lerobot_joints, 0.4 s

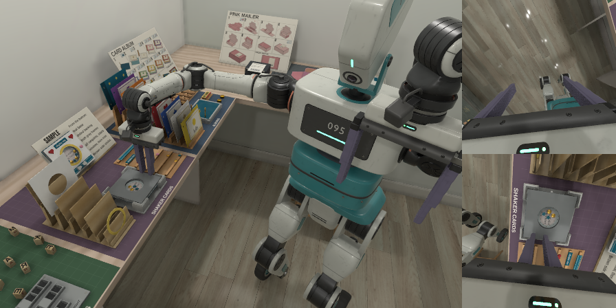R joints 80 73 -72 91 -93 98 -6, 448 -469 908, 1 -1 -100, 39 -92 1, 20. L joints 156 27 -125 80 -36 104 -139, 399 187 1218, 0 0 -100, 0 -100 0, 128. Torso joints 310. Base. Camera 874 231 1603, -61 -49 -62, -65 75 4
{"right_j1.pos": 80.3, "right_j2.pos": 73.4, "right_j3.pos": -72.1, "right_j4.pos": 90.7, "right_j5.pos": -93.1, "right_j6.pos": 98.3, "right_j7.pos": -6.1, "right_grip.pos": 16, "left_j1.pos": 155.9, "left_j2.pos": 27.1, "left_j3.pos": -125.1, "left_j4.pos": 80.2, "left_j5.pos": -36.1, "left_j6.pos": 104.0, "left_j7.pos": -138.6, "left_grip.pos": 100, "t1.pos": 310.1, "forward.pos": 0.0, "left.pos": 0.0, "turn_left.pos": 0.0}

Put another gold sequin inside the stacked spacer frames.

{"right_j1.pos": 76.6, "right_j2.pos": 90.0, "right_j3.pos": -71.0, "right_j4.pos": 108.5, "right_j5.pos": -88.3, "right_j6.pos": 95.2, "right_j7.pos": -4.1, "right_grip.pos": 16, "left_j1.pos": 156.0, "left_j2.pos": 27.1, "left_j3.pos": -125.1, "left_j4.pos": 80.3, "left_j5.pos": -36.1, "left_j6.pos": 104.0, "left_j7.pos": -138.6, "left_grip.pos": 100, "t1.pos": 310.1, "forward.pos": 0.0, "left.pos": 0.0, "turn_left.pos": 0.0}
